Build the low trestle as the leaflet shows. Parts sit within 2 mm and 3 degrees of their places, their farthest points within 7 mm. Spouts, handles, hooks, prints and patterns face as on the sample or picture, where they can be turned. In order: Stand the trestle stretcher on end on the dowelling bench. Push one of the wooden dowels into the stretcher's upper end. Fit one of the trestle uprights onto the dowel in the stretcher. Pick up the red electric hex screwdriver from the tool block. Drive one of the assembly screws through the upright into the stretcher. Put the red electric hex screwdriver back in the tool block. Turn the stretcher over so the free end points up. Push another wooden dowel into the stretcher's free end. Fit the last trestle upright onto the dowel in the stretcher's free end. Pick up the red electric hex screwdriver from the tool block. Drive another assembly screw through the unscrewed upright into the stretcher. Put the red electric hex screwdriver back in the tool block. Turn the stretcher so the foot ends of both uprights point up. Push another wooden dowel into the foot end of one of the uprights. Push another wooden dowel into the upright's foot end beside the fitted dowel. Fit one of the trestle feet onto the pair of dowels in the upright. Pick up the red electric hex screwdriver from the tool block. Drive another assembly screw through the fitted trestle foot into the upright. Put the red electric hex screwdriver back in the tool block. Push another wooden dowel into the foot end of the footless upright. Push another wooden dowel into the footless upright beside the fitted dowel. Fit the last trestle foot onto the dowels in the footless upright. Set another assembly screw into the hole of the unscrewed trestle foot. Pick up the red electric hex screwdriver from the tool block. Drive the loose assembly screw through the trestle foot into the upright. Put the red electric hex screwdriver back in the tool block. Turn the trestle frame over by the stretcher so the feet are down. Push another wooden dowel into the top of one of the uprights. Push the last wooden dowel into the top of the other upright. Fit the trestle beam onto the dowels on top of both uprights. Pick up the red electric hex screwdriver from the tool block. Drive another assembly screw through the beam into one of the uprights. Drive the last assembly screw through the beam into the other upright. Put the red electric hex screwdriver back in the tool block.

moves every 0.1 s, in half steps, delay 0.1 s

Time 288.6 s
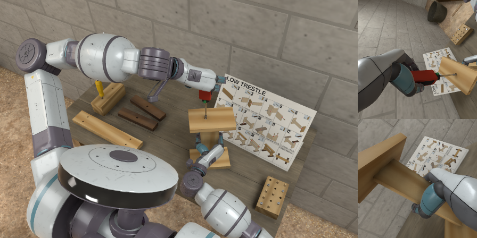C550 R514767452482501598598501518025t521528650i530581651m505566651e576789318 L510682441521570568404501529035t524471653i530416655m505416654e371663454

L502510500
hold
L502510500
L502510500
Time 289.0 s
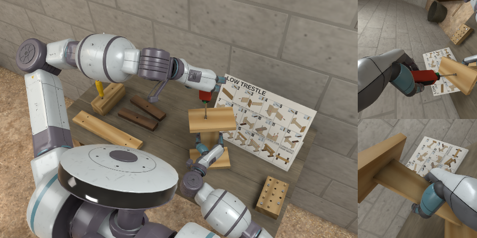C550 R514767452482501598598501518025t521528650i530581651m505566651e576789318 L510682441521570568404501529035t524471653i530415655m505416654e371663454

L502510500t503450479i499534486m501520491
hold
L502510500
hold
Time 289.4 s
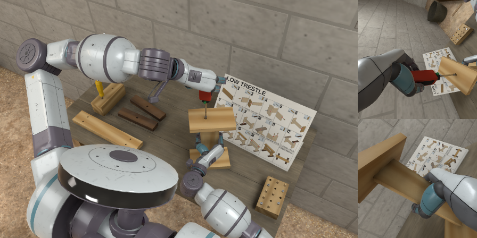C550 R514767452482501598598501518025t521528650i530581651m505566651e576789318 L510682441521570568404501529035t524471653i531416655m506416654e371663454

L500510500
hold
L502510500
L502512500
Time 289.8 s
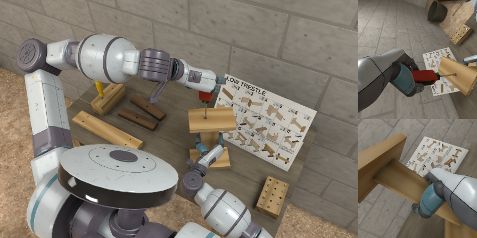C550 R514767452482501598598501518025t521528650i530581651m505566651e576789318 L510683441521570568404501529035t524471653i531415655m506416654e371663454

hold
hold
hold
L502512500
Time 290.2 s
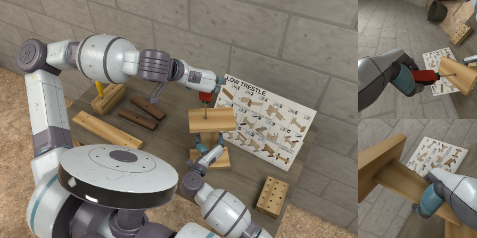C550 R514767452482501598598501518025t521528650i530581651m505566651e576789318 L510683441521570568404501529035t524471653i531415655m506416654e371663454

hold
Lt501450480i498535486
L500512500
hold
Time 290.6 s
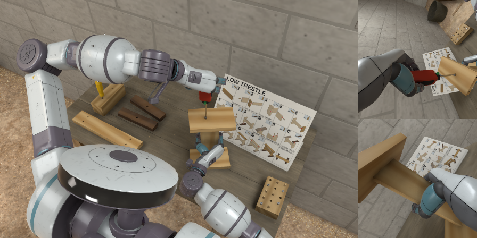C550 R514767452482501598598501518025t521528650i530581651m505566651e576789318 L510683441521570568404501529035t524471653i532415655m506416654e371663454

L502512500
hold
L502512500
hold
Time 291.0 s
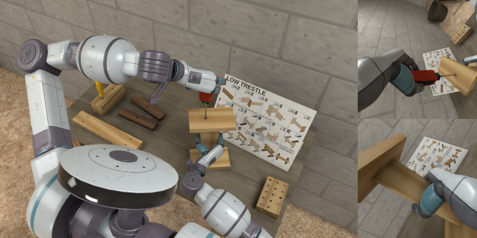C550 R514767452483501598598501517025t521528650i530581651m505566651e576789319 L510684441521570568404501529035t524471653i532415655m506416654e371664454

L500514500
hold
hold
L501514502
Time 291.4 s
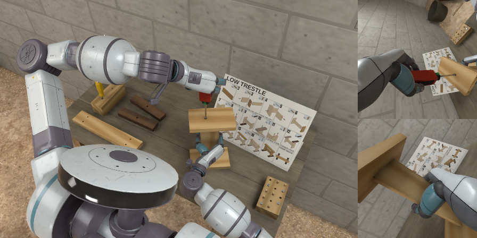C550 R514767452483501598598501517025t521528650i530581651m505566651e576789318 L510684441521570568404501528035t524471653i532415655m506416654e371664454

hold
hold
L502514500
hold
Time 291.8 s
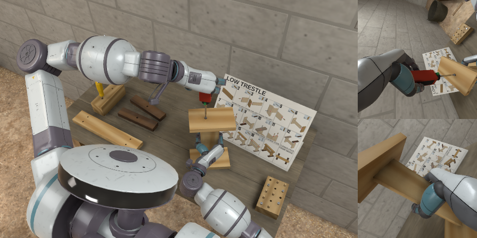C550 R514767452483501598598501517025t521528650i530581651m505566651e576789319 L510684441521570568404501528035t524471653i532415655m506416654e371664454

L502514500
hold
L500514502
L500516502
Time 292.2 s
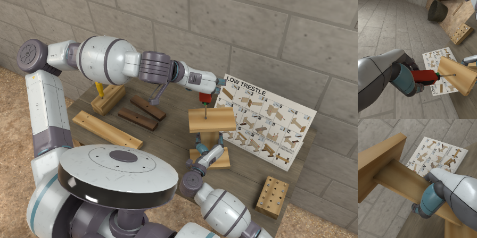C550 R514767452483501598598501517025t521528650i530581651m505566651e576789319 L510684441521570568404501528035t524471653i532415655m506416654e371664454

Lt500451479i497535485m502520491
hold
L504514501
Lt502452481i505534487m501520492
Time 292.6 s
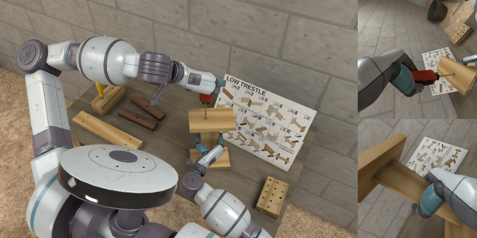C550 R514767452483501599599501517025t521528650i530581651m505566651e576789319 L510685441520570568404500528034t522470652i523415654m507416654e371664454

L502510499
Rt503544485i499483496m502491497
hold
hold
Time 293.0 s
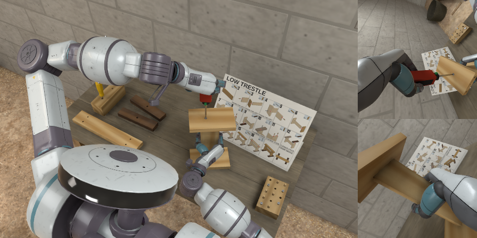C550 R514767452483501599599501517025t521528650i529581651m506566651e576789319 L510686441520570568404500528034t522470652i524414655m507416654e372664454

Rm500493498
Lt501452481i505535486
hold
Rt504544485i500484496m500491496
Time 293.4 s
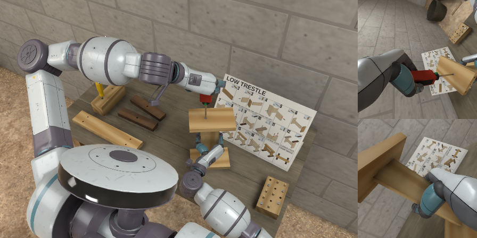C550 R514767452483501599599501517025t521528650i529581651m507567652e576789319 L510686441520570568404500528034t522470652i525414655m507416654e372664454

hold
hold
Lt499452481i504536485
hold
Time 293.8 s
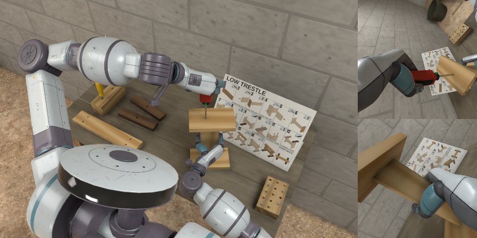C550 R514767452484501599599501516024t521528650i529580651m507566651e575789319 L510686441520570568404500528034t523470652i525414655m507416654e372664454

hold
hold
hold
hold
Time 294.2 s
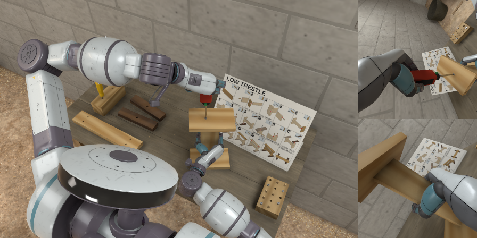C550 R514767452484501599599501516024t521528650i529580651m507566651e575790319 L510686441519570568404501527034t524469652i528414655m508415655e372664454

hold
Lt497453482i501537485
hold
hold
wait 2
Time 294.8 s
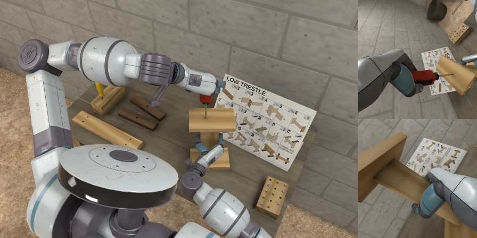C550 R514767452484501599599501516024t521528650i529580651m507566651e575790319 L510686441519571568404500528034t522470652i522414655m506416655e372664454

hold
Lt498453482i507537485m501520491
hold
hold
Lt495451480i492535485
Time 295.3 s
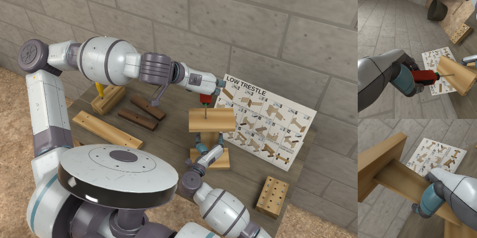C550 R514767452485501599599501515024t521528650i529580651m507566651e575790319 L510685441520570568404502527035t525472653i539415655m508417654e372664454

hold
L500508502
Ri500486497 L502496500500506502500t500451481i498536486
L502488500500502502500
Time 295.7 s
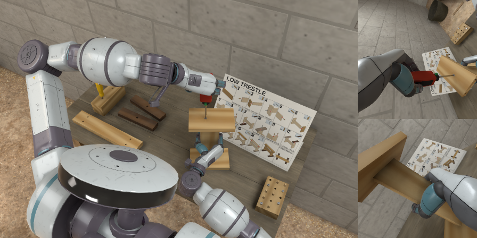C550 R514767452485501599599501515024t521528650i529580651m507566651e575790319 L510686441520571568404501528035t520471653i529414655m507416654e372665455

L502486499500494500500
L503488497500488498500e515478495
L503494495500484498500t504449480i504534486m500518492
L500500498500480500500
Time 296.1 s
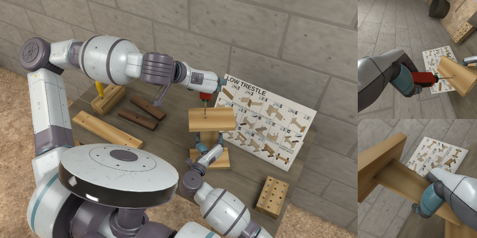C550 R514767452482501598598501518024t521528650i529580651m507566651e576789319 L511685441515571569402501520035t514473653i525418654m507417653e375661454

L502498500502478500500t510448479i504531487
L502498499502478500500
L503500497500482500500
L502498499500486500500t511447479i498529488
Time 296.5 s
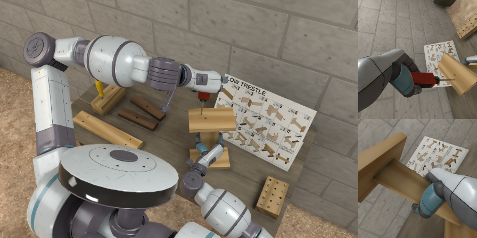C550 R514767452482501598598501518024t521528650i529580651m507566651e576789319 L511685441504571570400501504035t514473653i532419654m507417653e382656454

L500498500
Lt513447479
hold
hold
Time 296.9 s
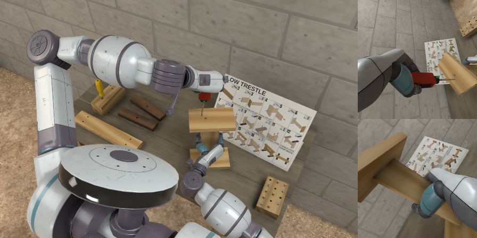C550 R514767452482501598598501518024t521528650i529580651m507566651e577789318 L511685441500571571400501500035t515473653i529418654m507417653e383655454

L500492500
L500486500t512447478i500530487
L500486498
L500488498
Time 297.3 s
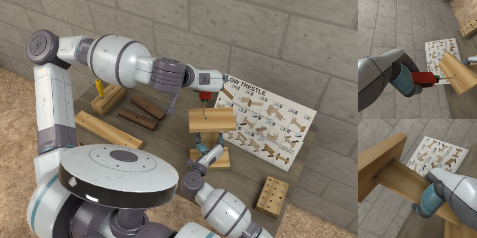C550 R514767452482501598598501518024t521528650i529580651m507566651e577789318 L511683441500571571400501500035t518473653i528418654m506418653e383655454

L500492500
Li502533487m501516494
hold
hold
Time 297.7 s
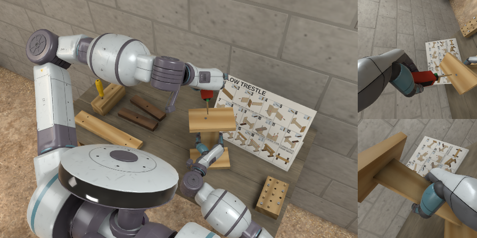C550 R514767452482501598598501518024t521528650i529580651m507566651e577789318 L511682441500571571400501500035t521473653i525417654m506419653e383654453

L498480501e496486493
L490462508
L464466528
L436484553500502500500
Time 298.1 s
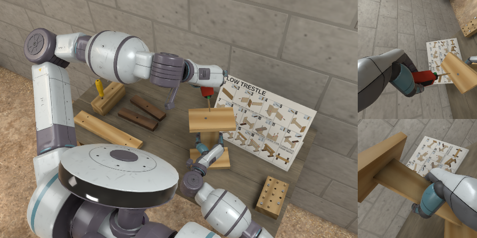C550 R514767452482501598598501518024t521528650i529580651m507566651e576789318 L509677442500571571400501500035t522473653i524417653m506419653e379654452

L420494569500504500500e398546488
L417498573t504447478i505533487m500514495e396546481
L420502569500502500500e402554481
L422508568500504500500e407556476
